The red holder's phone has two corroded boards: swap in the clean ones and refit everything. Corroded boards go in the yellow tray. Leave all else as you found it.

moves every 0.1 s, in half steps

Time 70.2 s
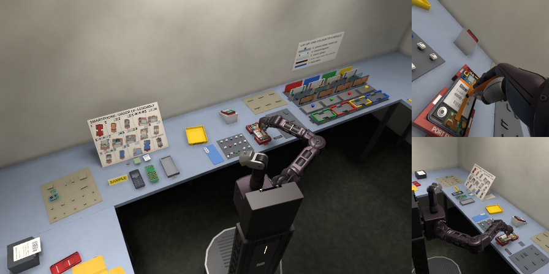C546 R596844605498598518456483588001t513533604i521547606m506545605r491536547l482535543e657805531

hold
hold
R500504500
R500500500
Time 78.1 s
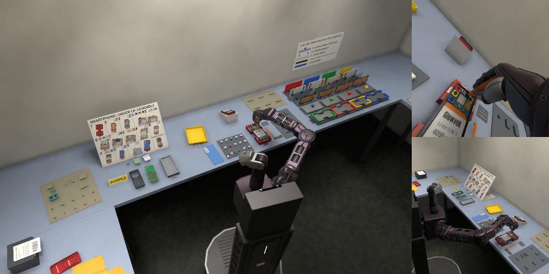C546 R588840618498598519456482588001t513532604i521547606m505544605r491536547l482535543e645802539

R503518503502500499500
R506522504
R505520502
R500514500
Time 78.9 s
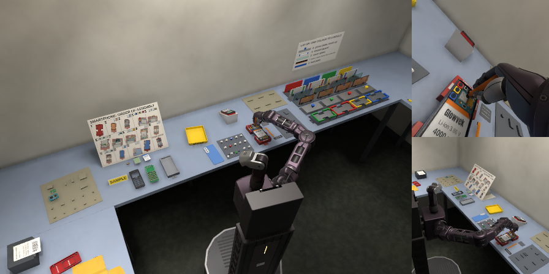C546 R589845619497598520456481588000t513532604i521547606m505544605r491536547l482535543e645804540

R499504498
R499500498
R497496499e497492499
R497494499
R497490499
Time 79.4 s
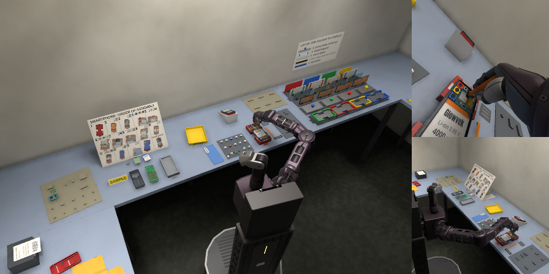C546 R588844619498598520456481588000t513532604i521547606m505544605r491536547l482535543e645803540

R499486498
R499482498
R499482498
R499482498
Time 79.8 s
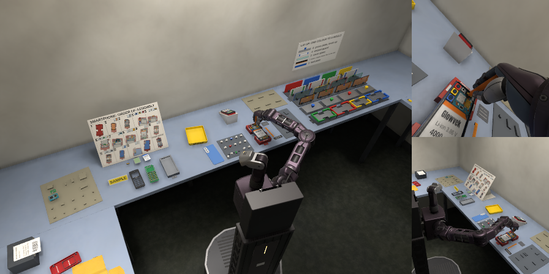C546 R589842619498598520456481588000t513532604i521547606m505544605r491536547l482535543e645802539

R497486497
R497490497
hold
Rt498512496i498493498m499494497
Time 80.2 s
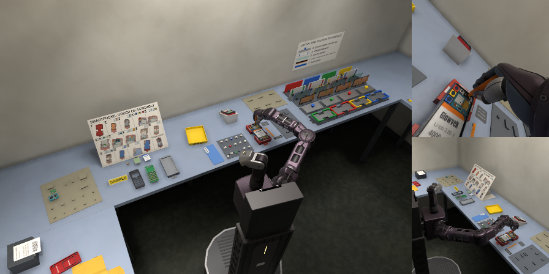C546 R588840619498598520456481588000t513532604i521547606m505544605r491536547l482535543e645802539

hold
hold
R497504497
R493510494
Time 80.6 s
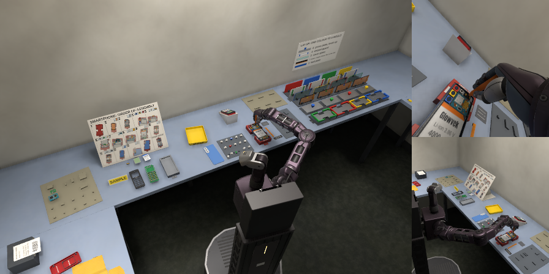C546 R588840619498598520456481588000t512533604i521547606m504544605r491536547l482535543e645802539

R488518492
R486522491498500501500
R489520494
R494514496
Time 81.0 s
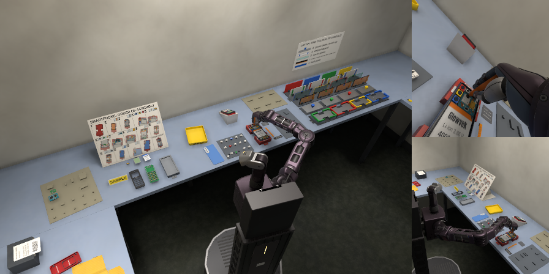C546 R586844618497598519456482588000t512533604i521546606m504544605r491536547l482535543e644803540

R497510497
R499510498
hold
R499508498
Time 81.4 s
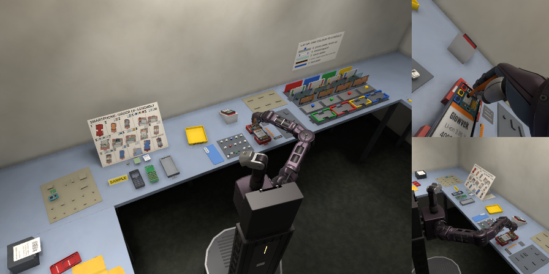C546 R586845617497598519456481588000t512533604i521546606m504545605r491536547l482535543e644803540

R499504498
R499500498
R499496498
R499494498
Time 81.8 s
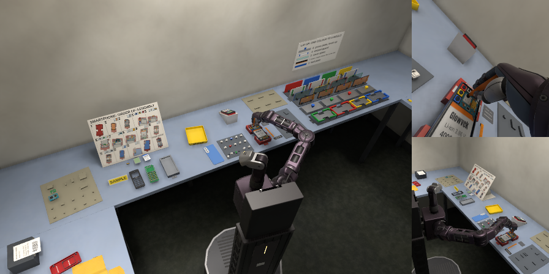C546 R586844617497598519456482588000t512533604i521547606m504545605r491536547l482535543e645803540

R497490499
R497486499
R497484499
R499482498t501511496i498492497
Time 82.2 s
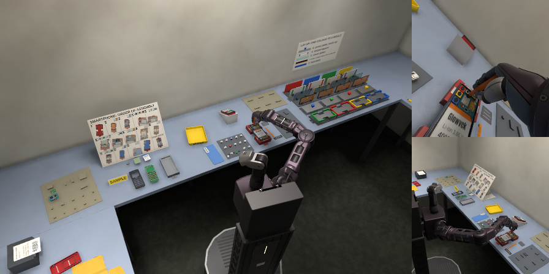C546 R586842617497598519456482588000t512533604i521547606m504545605r491536547l482535543e644803540

R499482498
R499484498
hold
Rt500507497i498495498m501496498
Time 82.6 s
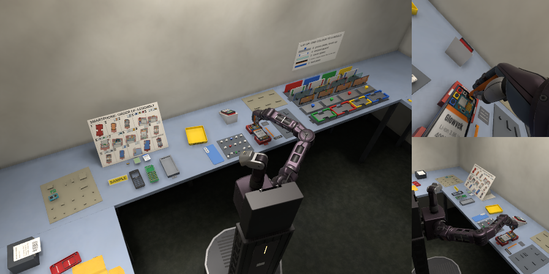C546 R586840617497598519456482588000t512533604i521546606m504545605r491536547l482535543e644802540

hold
hold
R505504496e505496496
R510508494
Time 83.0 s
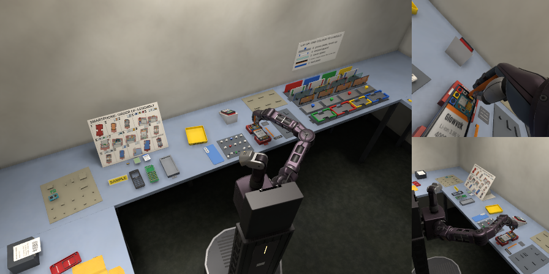C546 R587840617497598519456482588001t512532604i521546606m505545605r491536547l482535543e644802540

R515516490499500503500
R517522489
R512522491t500509497i498494498m500495497
R503516497
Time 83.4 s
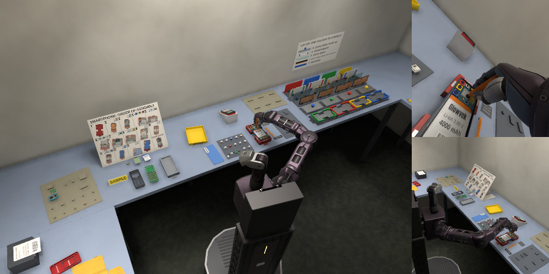C546 R590844616496598518456482588001t513532604i521547606m505545605r491536547l482535543e647803538

R497510499t500510497
R497508499
Rt500512496i498493497m499494497
hold
R499504498
R500500500
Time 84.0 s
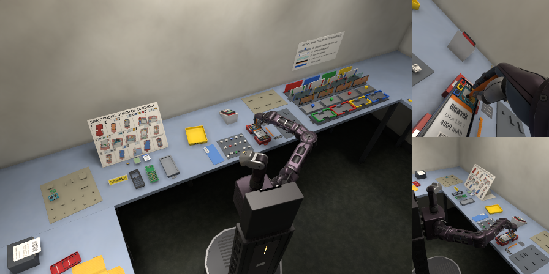C546 R590845616496598518456482588000t512533604i521546606m504544605r491536547l482535543e648804538

R500496500
R498492501
R497490499t500510497i498494498m500495498
R497486499t500509497m500496498
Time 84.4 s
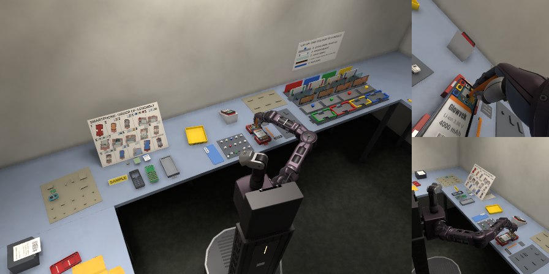C546 R590844616496598518456482588000t512533604i521546606m504544605r491536547l482535543e647803538

R499484498t500508497
R499482498
R499482498
R497484499
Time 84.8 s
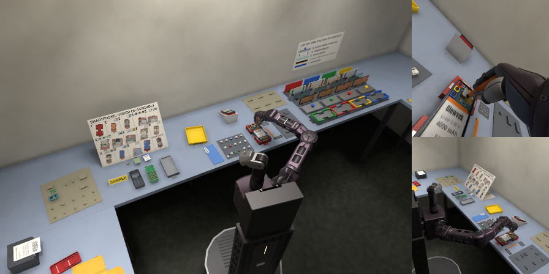C546 R590841616496598518456482588001t512532604i521547606m504545605r491536547l482535543e647803538

hold
hold
hold
R488500496
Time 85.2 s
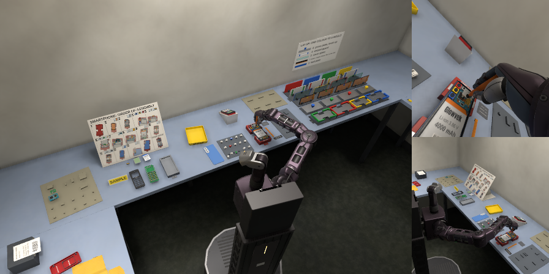C546 R590840616496598518457482588001t512532604i521547606m504545605r491536547l482535543e647802538

R470502495
R444506494500498500500
R424512493500496500500e458488523
R418524494e454492525
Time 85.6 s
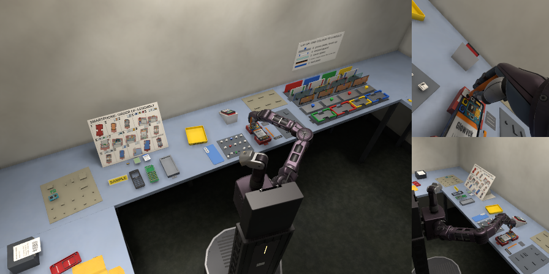C546 R578842615496598518455482587001t512532604i521547606m504545605r491536547l482535543e642801541

R429536494502496499500e458498523
R450544494e473512519
R474544495e487514511
R490534495
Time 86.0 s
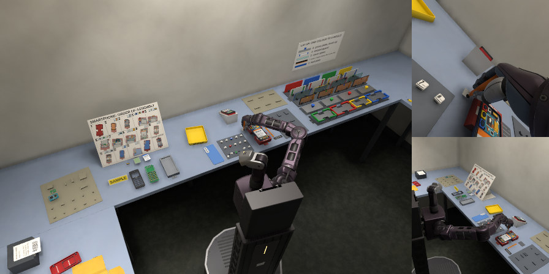C546 R570850614496598518454482587001t512532604i521547606m504545605r491536547l482535543e635802545

R497524497
R499522498
R501530497501500502500
R503532497511500506500t500510497i498493498m500495498
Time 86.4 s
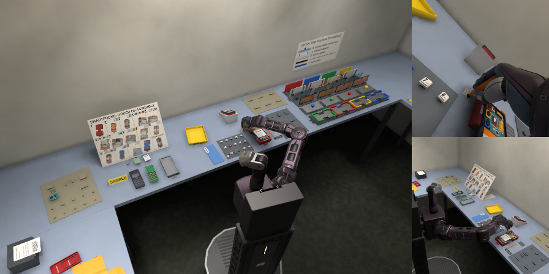C546 R569852614494598521454479586000t512533604i521546606m504545605r491536547l482535543e636803545

R506534493524500512500t502511496i498491497
R507534491530500516500t502512496m500494498
R505534491530500516500
R504532499519500510500i497492497
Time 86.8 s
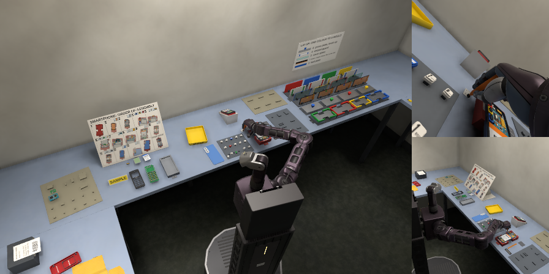C546 R570852612484590541457456579000t512534604i522546606m504545605r491536547l482535543e644811543

R500528504m501494497
R500512504
R502492499497500499500
R503482497
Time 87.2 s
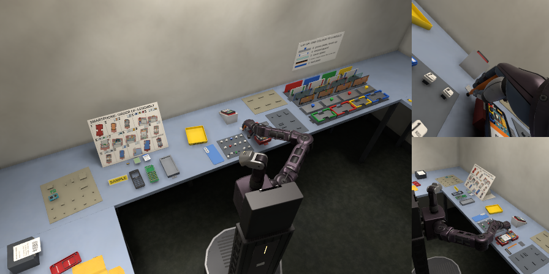C546 R571852612483589541458455579000t514534604i522548607m506545606r491536547l482535543e645813542

R500476496e502480495
R499478496
R497486497
R500494500
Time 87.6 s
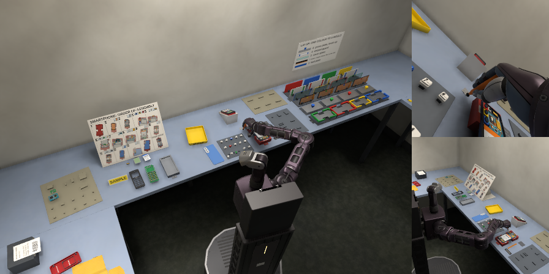C546 R571849612483589541457456579000t514534604i522548607m506545606r491536547l482535543e646810541

hold
R499498498
hold
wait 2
R503490501497502499500
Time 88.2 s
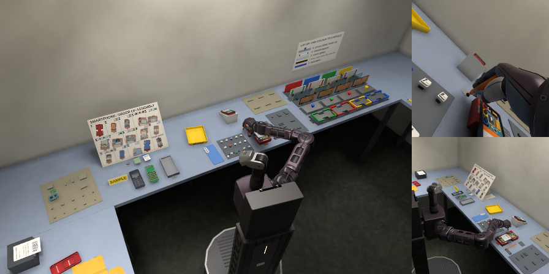C546 R571849612483590541457456579000t514534604i522548607m506545606r491536547l482535543e646810541

R510480503495502498500
R524470508489502494500
R539468512484502491500
R559466520478504487500
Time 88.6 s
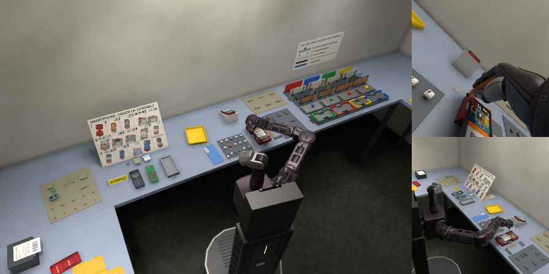C546 R577843614488593534457465583000t514534604i522548607m506545606r491536547l482535543e646805540

R572470523472504483500
R568480525472504483500
R555492519475502486500e486484503
R539510512
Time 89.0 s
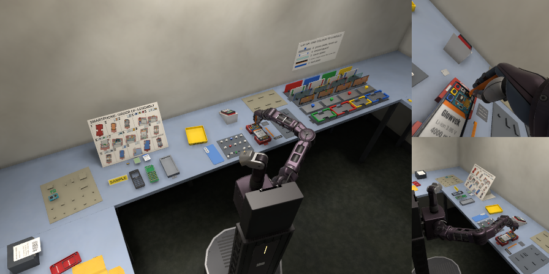C546 R590841618498599517456484589000t514534604i522548607m506545606r491536547l482535543e644800539

R528522506494500496500
R517526500
R506518498
R499512498
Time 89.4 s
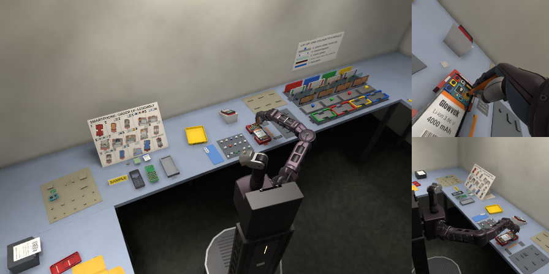C546 R593845619499599516456486589000t514534604i522548607m506545605r491536547l482535543e645802539

R497508499
Rt499511495i497491497m499495497
hold
R497504499
R499498498
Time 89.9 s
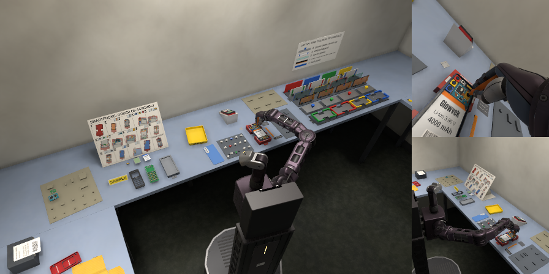C546 R593845619499599516456485589000t513534603i521548607m505545605r491536547l482535543e645802539

R499496498
R499492498
R499488498t499507498i498493498m500497499
R497484499t499508497i498493497
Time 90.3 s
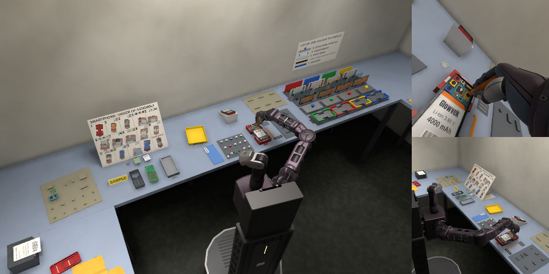C546 R593844619499599515456486589000t513534604i521548607m505545605r491536547l482535543e645802539

R497478499t500510496i498492497m500496498
R499480496t500509497i498493498
R499484498t500508497i498494498m500497498
R499486498
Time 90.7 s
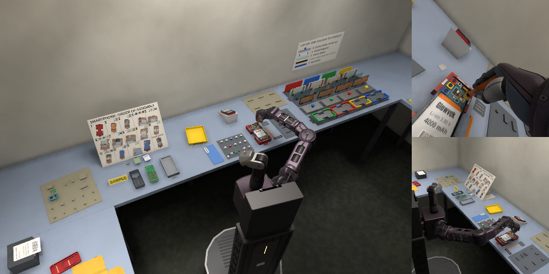C546 R593840619499599516456486589000t513534604i522548607m504545605r491536547l482535543e645800539

hold
hold
hold
R507502497
R517504495
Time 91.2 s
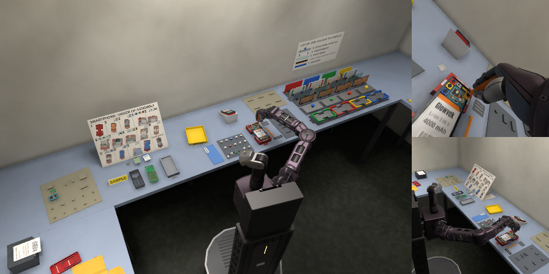C546 R593840619499599516456486589000t513534604i521548606m504545605r491536547l482535543e645800538

R538510493
R559516492500498500500
R575520490e544520470
R584524489500498500500
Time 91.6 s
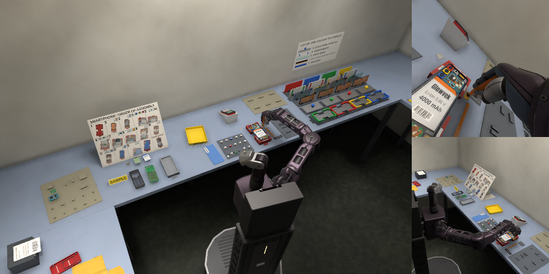C546 R604843618499599515455486588000t513534604i521548606m504545605r491536547l482535543e652804535

R580524490500498500500
R574526490500498500500
R555528493
R535528495
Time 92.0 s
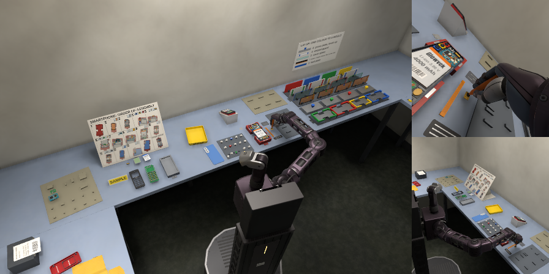C546 R619848617498599516454485588000t513534604i521548606m504545605r491536547l482535543e659809529

R514522497
R503516497
R499514498
R499518498503500501500
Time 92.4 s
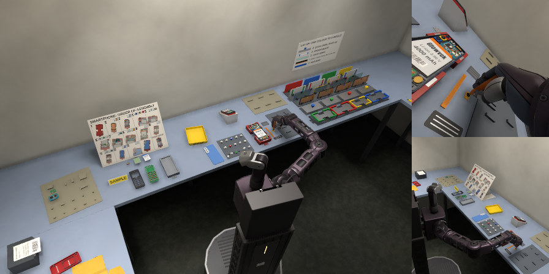C546 R621851616498599516454485588000t513534603i521548606m504545605r491536547l482535543e660811529

R502518495513500506500t501510496i498492497m501496498
R505520490524500512500t501511496m501495498
R506520487533500517500t501512495i497492497
R504520488533500517500m500495498
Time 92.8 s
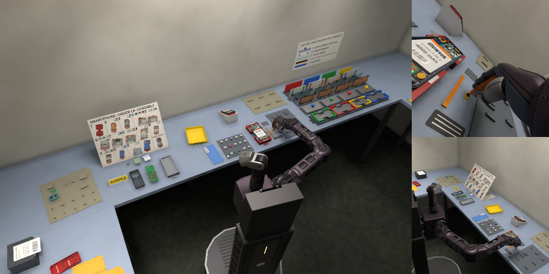C546 R622852615491595531456468584000t513534603i522547606m505545605r491536547l482535543e666815523

R502520493521498511500
R497516499
R497506499
R499496496
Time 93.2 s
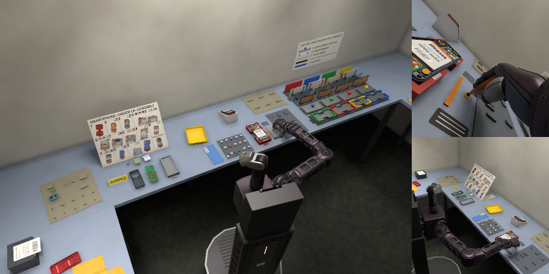C546 R622852614486590540457458580000t513535603i521549607m505546606r491536547l482535543e668818519

R500488496
R499482496
R497480499
R497486499
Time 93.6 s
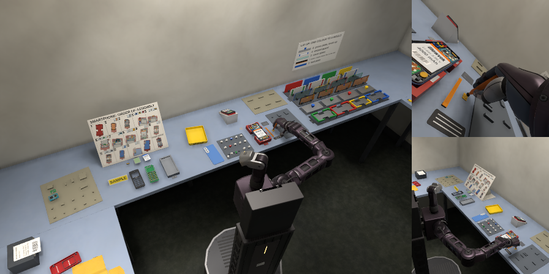C546 R622850614486591540457459580000t513535603i521549607m505546606r491536547l482535543e669818519

R497492499
hold
hold
hold
R487494501497502499500
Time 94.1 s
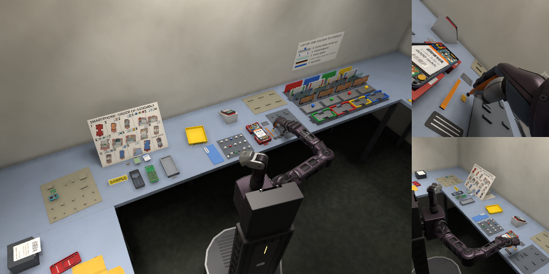C546 R622849614486591540457459580000t513535603i521549607m505546606r491536547l482535543e669818519

R471488503493502498500e486478519
R443476508487502494500
R420464510482502492500
R403458515479502489500
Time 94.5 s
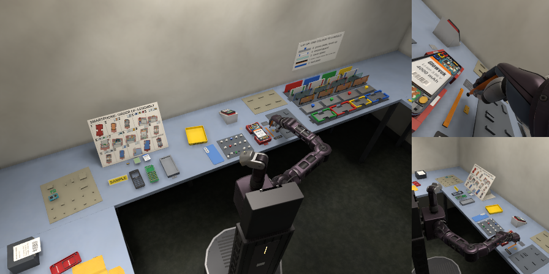C546 R613845615490594532457467584000t513535603i521549607m505546606r491536547l482535543e663811525

R396458515476502488500
R403472515476502488500e417444561
R418490511479502489500
R446514506
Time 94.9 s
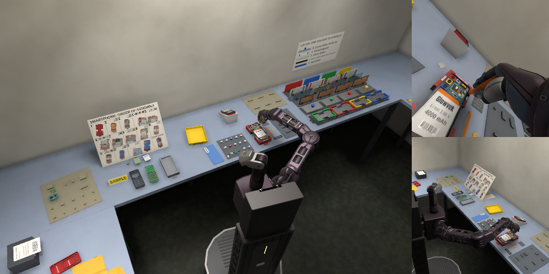C546 R594840618498599517457484589000t513535603i521549607m505546606r491536547l482535543e648801537

R468532502t500511496m500494497
R488532498
R495522498
R497512499
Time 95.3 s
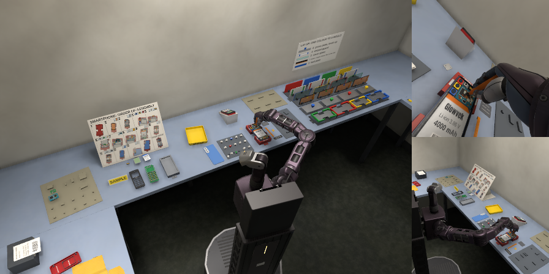C546 R591845618499599515457486589000t514534603i521548606m505546606r491536547l482535543e645802539

R499508498
hold
hold
R499502498
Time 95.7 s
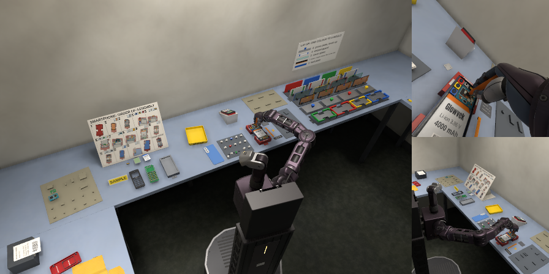C546 R590845618498599516457485589000t513534604i521548606m505545605r491536547l482535543e645802539

R499498498
R499496498
R499492498
R497488499
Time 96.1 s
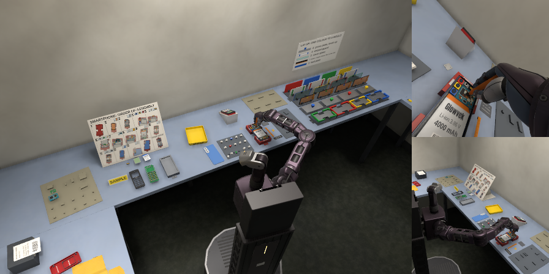C546 R591845618499599515457486589000t514534604i521548606m505545606r491536547l482535543e645802539

R497486499
R499484498
R499482498
R499482498
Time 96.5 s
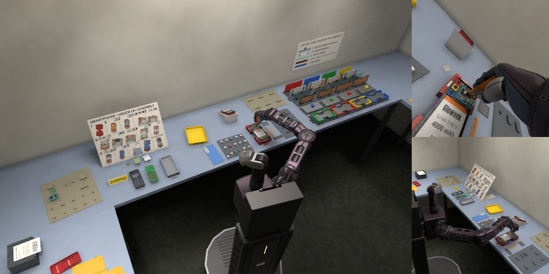C546 R591842618499599515456486589000t514534604i521548606m505545606r491536547l482535543e645801539

R497484499
hold
R499494498
hold
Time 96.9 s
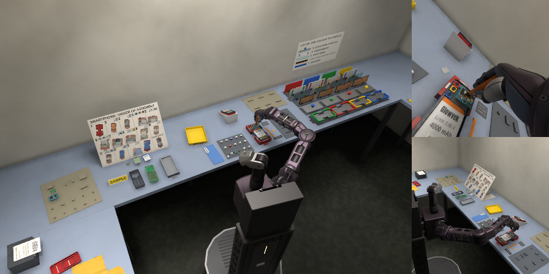C546 R590840618499599515456486589000t514534604i521548606m505545606r491536547l482535543e645801539

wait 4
R499500496
hold
R499498496
hold
hold
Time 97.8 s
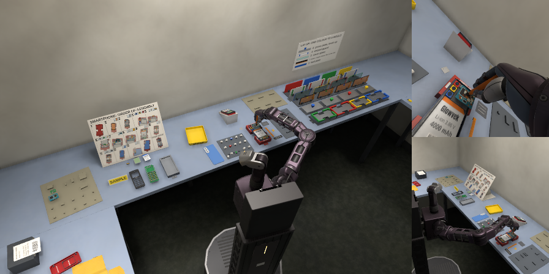C546 R591840618499599515457486589000t514534604i521548606m505545606r491536547l482535543e645801539

Ri498492497
R492498497
R477498492e490488502
R456500487
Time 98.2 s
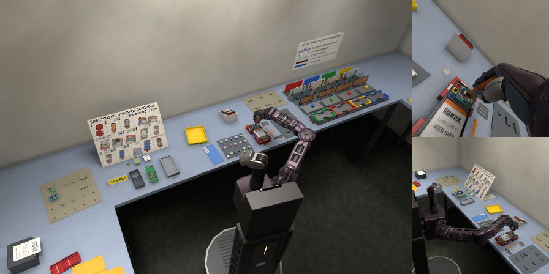C546 R588840617499599515456486589000t514534604i522548606m505546606r491536547l482535543e644800539

R435498483
R417498481
R405500477
R395500475e438478522
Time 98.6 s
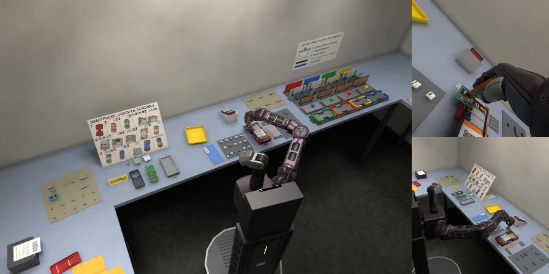C546 R572840613499599515457486589000t514534604i522548606m505546606r491536547l482535543e636797542

R392500472e431476521
R392498472e426478519
R395500473e423484517
R395500475
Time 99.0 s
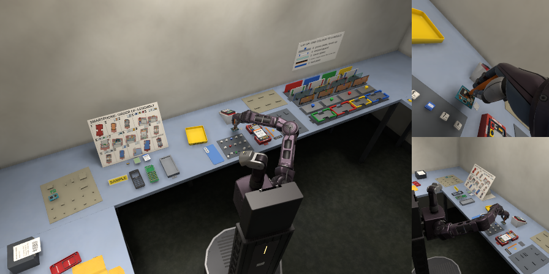C546 R551840608499599515457486589000t514534604i522548606m505546606r491536547l482535543e622793546

R395500475
R395500473
R395498473500500500500e409492504
R395498473
